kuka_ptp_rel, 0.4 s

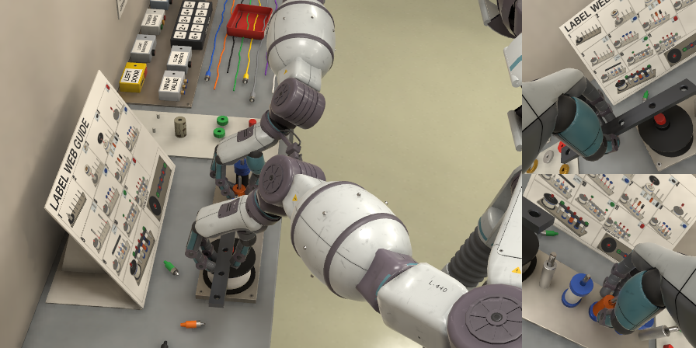R joints 89 33 -106 120 32 -80 100, 566 4 927, 0 0 -100, 100 -1 0, 20, tips 22 35 154, 34 75 155, 9 76 155. L joints 85 73 -91 129 42 -62 69, 565 284 1015, 0 -2 -100, -100 1 0, 20, tips 21 -37 153, 29 -77 155, 6 -78 154. Torso joints 552. Base. Camera 438 1240 2088, 5 -74 -67, -100 -8 2

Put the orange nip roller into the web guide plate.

R: GRIP(24.9)
R: SET_thumb({thumb_x -0.1, thumb_y -3.6, thumb_z 0.3})
R: SET_index({index_x 0.1, index_y 4.6, index_z 0.8})
R: SET_middle({middle_x -0.9, middle_y 4.4, middle_z 0.3})
L: GRIP(5.4)
